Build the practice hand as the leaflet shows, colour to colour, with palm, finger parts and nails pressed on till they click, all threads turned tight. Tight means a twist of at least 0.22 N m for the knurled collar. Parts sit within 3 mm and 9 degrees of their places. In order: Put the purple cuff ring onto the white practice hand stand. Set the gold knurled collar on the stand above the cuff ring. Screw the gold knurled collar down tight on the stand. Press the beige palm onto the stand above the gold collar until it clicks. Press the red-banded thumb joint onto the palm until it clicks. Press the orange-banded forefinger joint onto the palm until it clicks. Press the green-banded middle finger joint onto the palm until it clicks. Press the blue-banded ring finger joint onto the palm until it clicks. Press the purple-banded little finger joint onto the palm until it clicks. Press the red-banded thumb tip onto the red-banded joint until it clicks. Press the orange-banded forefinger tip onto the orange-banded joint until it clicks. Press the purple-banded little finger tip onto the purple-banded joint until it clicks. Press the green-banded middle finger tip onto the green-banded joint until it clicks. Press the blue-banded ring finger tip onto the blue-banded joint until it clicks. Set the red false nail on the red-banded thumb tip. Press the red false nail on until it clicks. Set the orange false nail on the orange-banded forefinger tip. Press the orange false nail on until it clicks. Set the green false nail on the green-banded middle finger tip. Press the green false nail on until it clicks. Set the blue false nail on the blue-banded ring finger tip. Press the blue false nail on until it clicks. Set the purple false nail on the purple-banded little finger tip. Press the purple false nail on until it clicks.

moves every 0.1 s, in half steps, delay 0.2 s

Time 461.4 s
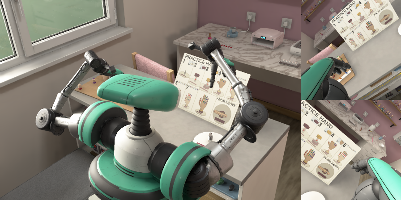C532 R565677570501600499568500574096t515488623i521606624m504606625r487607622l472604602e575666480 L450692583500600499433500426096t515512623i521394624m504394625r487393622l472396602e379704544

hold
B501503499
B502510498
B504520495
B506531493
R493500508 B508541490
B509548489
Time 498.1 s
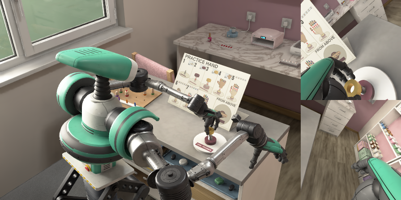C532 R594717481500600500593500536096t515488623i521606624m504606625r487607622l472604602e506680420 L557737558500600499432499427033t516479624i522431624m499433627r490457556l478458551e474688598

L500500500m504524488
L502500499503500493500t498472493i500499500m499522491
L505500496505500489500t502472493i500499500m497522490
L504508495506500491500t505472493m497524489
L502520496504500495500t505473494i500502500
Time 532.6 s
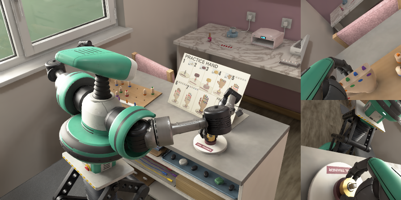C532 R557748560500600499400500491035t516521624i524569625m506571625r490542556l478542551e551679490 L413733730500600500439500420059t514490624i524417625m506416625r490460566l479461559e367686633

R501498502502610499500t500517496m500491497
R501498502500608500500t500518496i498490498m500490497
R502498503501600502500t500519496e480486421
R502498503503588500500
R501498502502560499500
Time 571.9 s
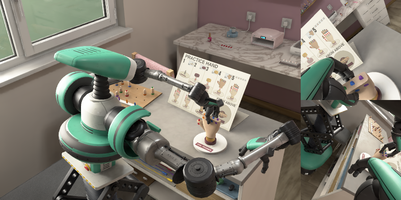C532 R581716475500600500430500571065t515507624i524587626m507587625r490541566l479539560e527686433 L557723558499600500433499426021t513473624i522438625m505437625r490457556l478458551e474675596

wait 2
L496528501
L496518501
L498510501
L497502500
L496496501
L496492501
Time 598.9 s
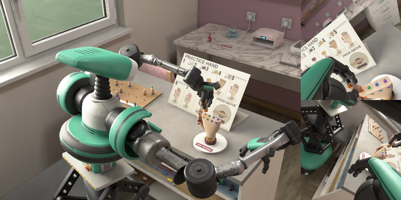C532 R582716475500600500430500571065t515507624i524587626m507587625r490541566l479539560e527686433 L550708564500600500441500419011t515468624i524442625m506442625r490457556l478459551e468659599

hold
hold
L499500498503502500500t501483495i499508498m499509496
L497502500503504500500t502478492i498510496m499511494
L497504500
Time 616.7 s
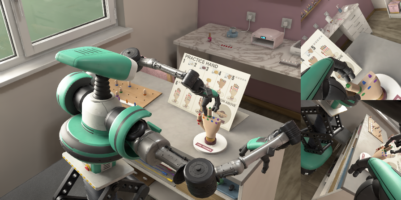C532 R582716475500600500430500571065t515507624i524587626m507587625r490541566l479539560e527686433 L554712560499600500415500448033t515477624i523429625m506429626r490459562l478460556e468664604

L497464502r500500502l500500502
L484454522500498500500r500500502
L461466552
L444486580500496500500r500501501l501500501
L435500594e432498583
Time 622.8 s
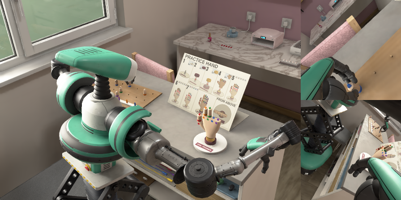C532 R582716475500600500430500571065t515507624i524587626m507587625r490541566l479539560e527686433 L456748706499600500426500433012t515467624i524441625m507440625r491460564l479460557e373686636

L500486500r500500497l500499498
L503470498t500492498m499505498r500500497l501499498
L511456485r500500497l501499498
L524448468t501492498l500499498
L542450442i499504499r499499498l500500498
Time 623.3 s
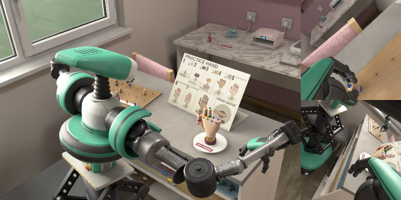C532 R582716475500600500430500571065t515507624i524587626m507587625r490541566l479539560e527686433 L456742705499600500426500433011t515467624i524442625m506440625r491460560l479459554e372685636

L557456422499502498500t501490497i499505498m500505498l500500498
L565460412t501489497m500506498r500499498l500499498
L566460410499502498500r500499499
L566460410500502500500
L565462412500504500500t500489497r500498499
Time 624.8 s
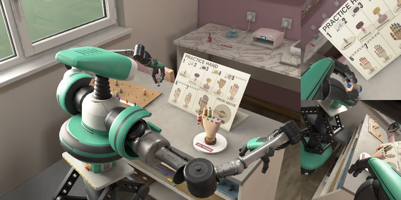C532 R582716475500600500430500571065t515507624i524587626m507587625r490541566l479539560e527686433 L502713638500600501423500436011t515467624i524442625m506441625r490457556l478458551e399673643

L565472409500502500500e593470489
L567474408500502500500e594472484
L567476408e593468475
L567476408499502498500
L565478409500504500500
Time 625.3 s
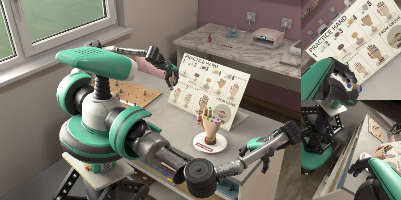C532 R582716475500600500430500571065t515507624i524587626m507587625r490541566l479539560e527686433 L519706614500600500422500438011t515467624i524442625m506441625r490457556l478458551e423665640

L567478408
L567480408e588474444
L567480408500502497500
L567480408
L567482408
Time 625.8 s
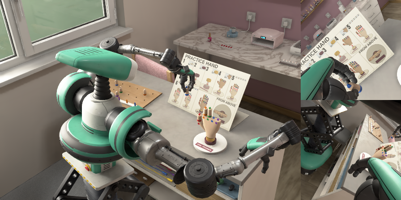C532 R582716475500600500430500571065t515507624i524587626m507587625r490541566l479539560e527686433 L535701589499600500420500439011t515467624i524442625m506441625r490457556l478458551e446659626

L567482408499502498500e574488417
L565482409e566490413
L565484409500504497500t499490497i499504499m500507497e559492408
L560494412
L543524437
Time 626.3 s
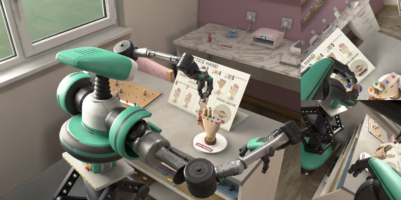C532 R582716475500600500430500571065t515507624i524587626m507587625r490541566l479539560e527686433 L552697565499600500419499441011t515467624i524442625m506441625r490457556l478458551e465656604

L525556467
L510562490
L501548502
L498524501
L498508501
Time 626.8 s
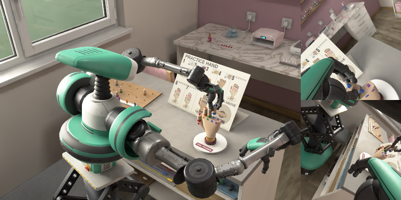C532 R582716475500600500430500571065t515507624i524587626m507587625r490541566l479539560e527686433 L558707556500600500419500441011t515467624i524442625m506441625r490457556l478458551e471662596

hold
hold
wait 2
L498500501
hold
hold
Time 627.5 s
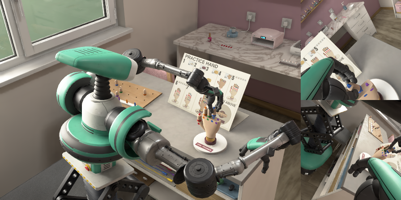C532 R582716475500600500430500571065t515507624i524587626m507587625r490541566l479539560e527686433 L558709556500600500419500441011t515467624i524442625m506441625r490457556l478458551e471663597

hold
L499500498504506502500t501484495i499507498m500510495
L499500498506510501500t501479493i499509497m499512494
L500500497506512501500r499500500
L500502497506510501500t501479492i498509497m499513494
L499504498
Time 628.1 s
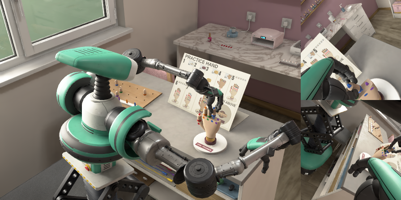C532 R582716475500600500430500571065t515507624i524587626m507587625r490541566l479539560e527686433 L558709556500600503416501446009t515466624i524443625m505441625r490457556l478458551e471662597

L499504498
L500506500500502500500
L500506500
L498506501
L498506501
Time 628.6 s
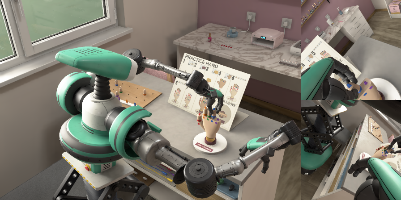C532 R582716475500600500430500571065t515507624i524587626m507587625r490541566l479539560e527686433 L558710555499600504414502449009t515466624i524442625m506441625r490457556l478458551e471663597

L498506501
Le499494498
hold
hold
L500508500
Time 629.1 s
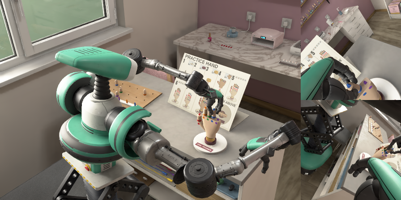C532 R582716475500600500430500571065t515507624i524587626m507587625r490541566l479539560e527686433 L558711555500600504414502449009t515466624i524442625m506441625r490457556l478458551e471662597

L500512500500502500500
L500516500
L500518500e505520506
L500520500e505522504
L500522500e507522503
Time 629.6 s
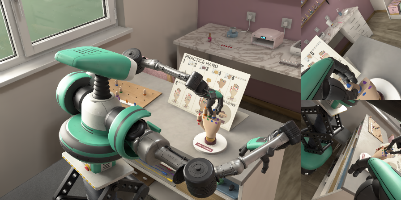C532 R582716475500600500430500571065t515507624i524587626m507587625r490541566l479539560e527686433 L558711555501600504414503450009t515466624i524443625m506441625r490457556l478458551e471664598

L501520502e504514502
L498518501e501510504
L498518501e502512503
Le501506502
L500512500
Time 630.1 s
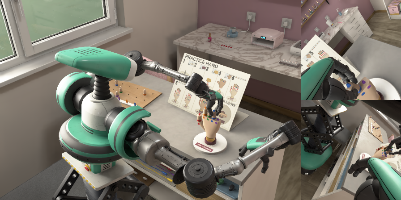C532 R582716475500600500430500571065t515507624i524587626m507587625r490541566l479539560e527686433 L558712555501600504414503450009t515465624i524443625m506441625r490457556l478458551e471666598

L498506501
L498502501
L500500500t501480493i498510496m500513493
hold
hold
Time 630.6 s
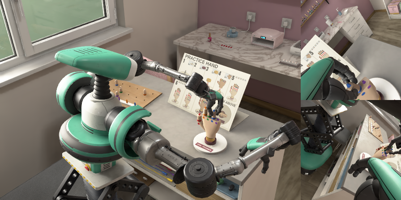C532 R582716475500600500430500571065t515507624i524587626m507587625r490541566l479539560e527686433 L558712555500600504414502450009t515466624i524443625m506441625r490457556l478458551e471666598

Lt501484495i498507497m499510495
Lt500495499i499502500m499504499
Lt500501500i500499500m500499500
Lt500501500i500499500
Lt500502500i500498500m500498500
Lt500502500i500498500m500498500
Lt500505500i500493500m500495500r500501501l500501501
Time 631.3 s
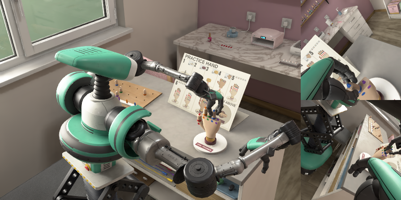C532 R582716475500600500430500571065t515507624i524587626m507587625r490541566l479539560e527686433 L558712555500600504414502450014t515468624i524440626m506439625r490457556l478458551e471666598

Lt500508500i500490500m500491500r500503503
Lm500493500r500502506l501502505
Lr500501504l500501503
Lr500500503l501501506
Lr500500502
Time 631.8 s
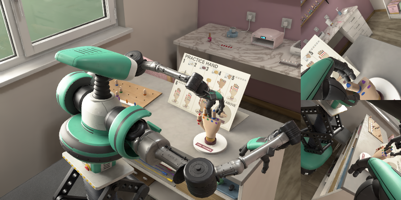C532 R582716475500600500430500571065t515507624i524587626m507587625r490541566l479539560e527686433 L558712555500600504414502450031t514476624i524430626m506430625r490460561l478460555e471666598

L498494501l501501504
L498474501r500500502
L492454506500498500500r500500502
L469452529500488500500r500500502
L445466557500478500500r500500502
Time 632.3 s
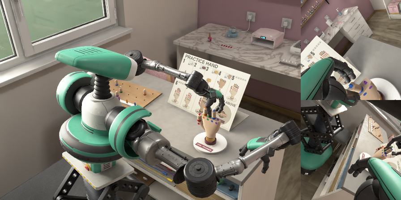C532 R582716475500600500430500571065t515507624i524587626m507587625r490541566l479539560e527686433 L558708556500600504414502449032t514477624i524430626m506430625r490460564l479461560e471664598

L426486575497472500500e454484570
L419500583497470500500e448490575
L416506585498470501500e444496573
L415506584500470503500e442498566
L415508584500470503500e437498563
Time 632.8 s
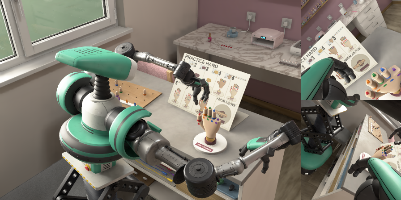C532 R582716475500600500430500571065t515507624i524587626m507587625r490541566l479539560e527686433 L540704574500600503428503431032t514477624i524430626m506430625r490460566l479461560e459660615

L416508582498470501500e433498558
L415510584498468501500
L415508584500468503500
L416508585500468503500e420488540
L418510584500468503500e417486535
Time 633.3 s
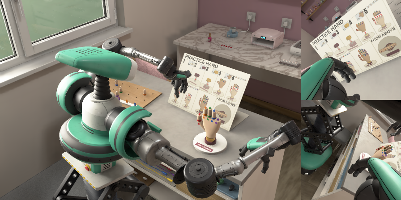C532 R582716475500600500430500571065t515507624i524587626m507587625r490541566l479539560e527686433 L519705596500600503449502414032t514477624i524430626m506430625r490460566l479461560e442661631

L415508584498468501500e413496533
L415510584498468501500e413506530
L416512585498470501500e409498521
L418514584500470503500e410498515
L416516582500468503500
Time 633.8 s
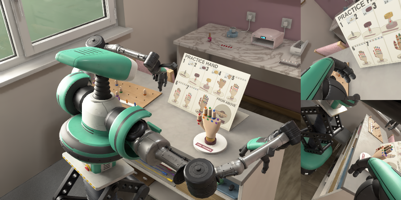C532 R582716475500600500430500571065t515507624i524587626m507587625r490541566l479539560e527686433 L498708618499600502475501403032t514477624i524430626m506430625r490460566l479461560e419660639

L418516581500468500500
L418516581500470500500
L416518582500470500500
L416520582501470502500e419532497
L418520581501470502500e427528491
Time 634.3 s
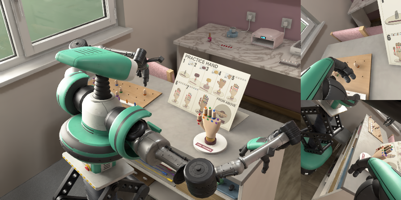C532 R582716475500600500430500571065t515507624i524587626m507587625r490541566l479539560e527686433 L477712640499600501502501400032t514477624i524430626m506430625r490460566l479461560e396667641

L418520581501470502500
L418522581500470500500
L418524581500472500500
L418526581501472502500
L420526580501470502500
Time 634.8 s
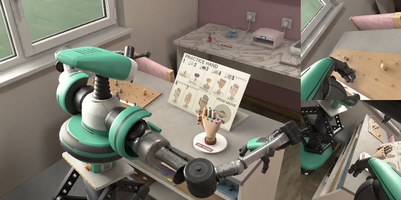C532 R582716475500600500430500571065t515507624i524587626m507587625r490541566l479539560e527686433 L457717662499600500528500404032t514477624i524430626m506430625r490460566l479461560e378676638

L420528580500470500500
L420528580502472499500
L420528580503472500500
L420528580501470502500
L420528580501470502500
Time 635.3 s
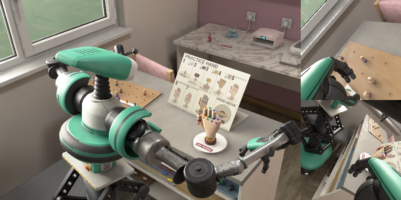C532 R582716475500600500430500571065t515507624i524587626m507587625r490541566l479539560e527686433 L436725683499600500552500414032t514477624i524430626m506430625r490460566l479461560e368683634

L420528580503470500500
L421528582503472500500
L420528580502472499500
L420526580502470499500
L420526580503470500500
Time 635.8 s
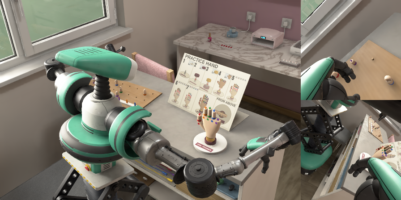C532 R582716475500600500430500571065t515507624i524587626m507587625r490541566l479539560e527686433 L416732705500600499572500431032t514477624i524430626m506430625r490460566l479461560e367684633

L424526579503472500500e532490521
L435528567503476500500e535490521
L451528552503482500500e536492519
L474532529503490500500
L494528512
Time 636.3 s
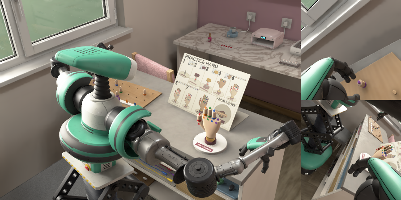C532 R582716475500600500430500571065t515507624i524587626m507587625r490541566l479539560e527686433 L398740723500600499586499450032t514477624i524430626m506430625r490460566l479461560e375683637

L503518500
L502506499
hold
hold
hold
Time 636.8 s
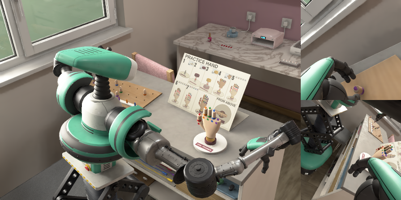C532 R582716475500600500430500571065t515507624i524587626m507587625r490541566l479539560e527686433 L397745725500600500587500451032t514477624i524430626m506430625r490460566l479461560e376683638

hold
hold
L502498499
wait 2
L500500500
hold
L499508498
L498520497
L498528497
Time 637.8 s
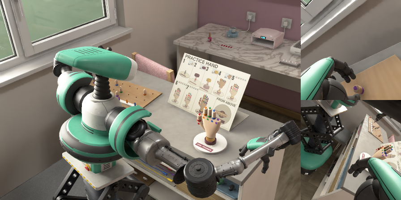C532 R582716475500600500430500571065t515507624i524587626m507587625r490541566l479539560e527686433 L397745724500600500587500451032t514477624i524430626m506430625r490460566l479461560e376683638

L499528498
L500522500
L500510500
hold
hold
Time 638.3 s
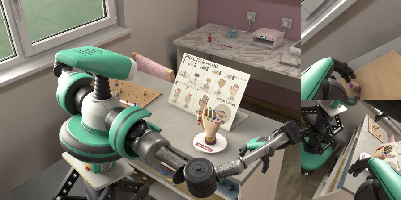C532 R582716475500600500430500571065t515507624i524587626m507587625r490541566l479539560e527686433 L397751724500600500587500451032t514477624i524430626m506430625r490460566l479461560e376684638

Lt501495500i500506500m500505500
hold
Lt500495500i500506500m500505500
Lt500496500i500506500m500505500
Lt500496500i500506500m500505500
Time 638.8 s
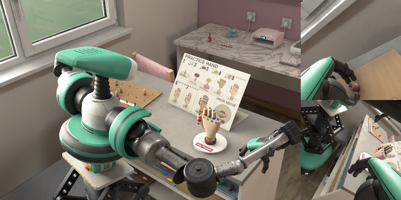C532 R582716475500600500430500571065t515507624i524587626m507587625r490541566l479539560e527686433 L397751724500600500587500451022t515472624i524436626m506434625r490460566l479461560e376684638

Lt500496500i500506500m500505500
Lt500496500i500506500m500505500
Lt500501500i500502499m500505500
Lm500505500
Lt500495499i499504499m500501499
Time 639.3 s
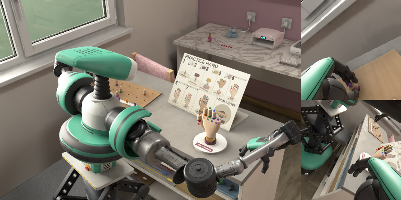C532 R582716475500600500430500571065t515507624i524587626m507587625r490541566l479539560e527686433 L397751724500600500587500451013t515469625i525442626m506442626r490460566l479461560e376684638

Lt501489498i499506499m500500499r500499498l500500499
Lt501488497m500501499r500500497l500500497
Lm500503498r500500497l501500497
Li498506498r500500497
L498494501i498507498m500504498r500500497l501499497
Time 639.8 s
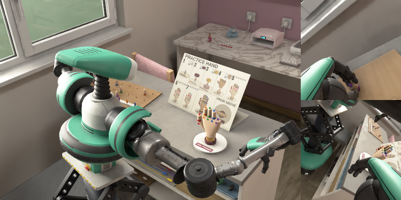C532 R582716475500600500430500571065t515507624i524587626m507587625r490541566l479539560e527686433 L397751724500600500587500451011t515468624i525443626m506442625r490460563l479461557e376684638

L500480500r500500497
L505466494500504500500
L517456483500510500500r500499497l500500498
L536456464500518500500t502490497l500500498
L558464444498530501500t502489497r500499497l500500498
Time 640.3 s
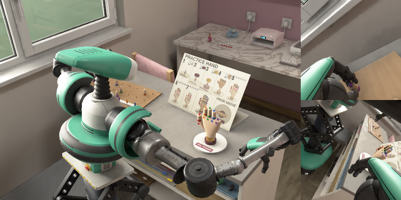C532 R582716475500600500430500571065t515507624i524587626m507587625r490541566l479539560e527686433 L398745723500600500586500448011t514468624i524443626m507442625r490460559l479460554e374684637

L571472431498536501500t502488497i498508497m499505498l500499498
L575476426499540498500r500499499
L577476425499540498500l500499499
L577476425497540500500t502487496r499498499l500499499
L575478426497540500500
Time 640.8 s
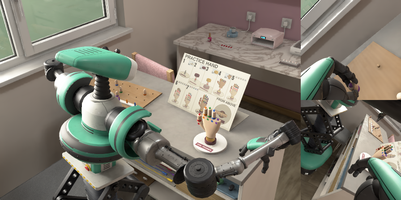C532 R582716475500600500430500571065t515507624i524587626m507587625r490541566l479539560e527686433 L415737705500600501566501425010t514468624i524443626m506443625r490458557l478459551e364685631

L575480426497540500500
L575484426497540500500
L575488426497540500500
L575492426499540498500
L574498425499540498500
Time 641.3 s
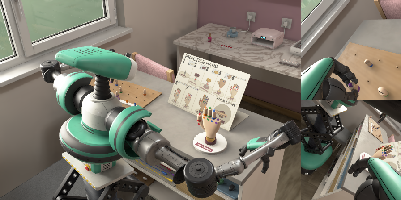C532 R582716475500600500430500571065t515507624i524587626m507587625r490541566l479539560e527686433 L433732686499600500535501406010t515468624i524443626m506443625r490457556l478458550e362686630

L574502425499540498500
L575506426497540500500
L575510426497540500500
L574516425499540498500
Re500502500 L574520425499540498500e531486519
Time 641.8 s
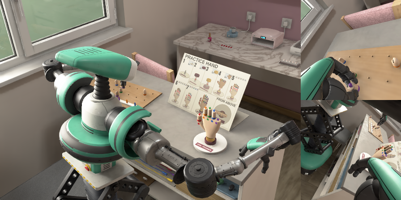C532 R582716475500600500430500571065t515507624i524587626m507587625r490541566l479539560e527686433 L452733666499600500500500400010t515468624i524443626m506443625r490457556l478458550e366685633

L572522426500540500500e540480525
L573524427500540500500e548480525
L572530426499540498500e554490523
L573530427499540498500e556488523
L572530429499540498500
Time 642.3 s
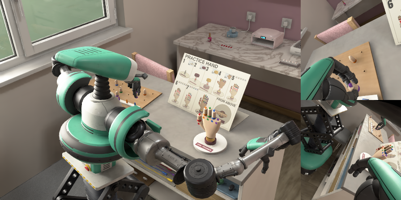C532 R582716475500600500430500571065t515507624i524587626m507587625r490541566l479539560e527687433 L471739646499600500464500407010t515468624i524443626m506443625r490457556l478458550e378681639

L567532432500538500500
L559534438500534500500
L543534457499524498500
L522534479
L504530495e511506502
